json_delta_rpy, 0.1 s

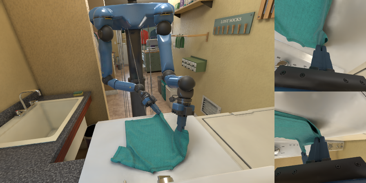R 391 90 987, 69 47 -55, -64 76 -15, 3. L 639 135 1044, 31 -20 -93, -10 97 -24, 2. Base. Camera 1113 -103 1478, -91 7 -40, 11 99 -7

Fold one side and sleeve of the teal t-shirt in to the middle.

{"right": {"position": {"x": -0.2, "y": -2.0, "z": 0.3}, "rotation": {"roll": 2.6, "pitch": 1.1, "yaw": -2.2}, "grip": 0.01}, "left": {"position": {"x": 0.1, "y": -5.4, "z": 2.9}, "rotation": {"roll": 1.2, "pitch": -0.6, "yaw": -0.7}, "grip": 0.00}}
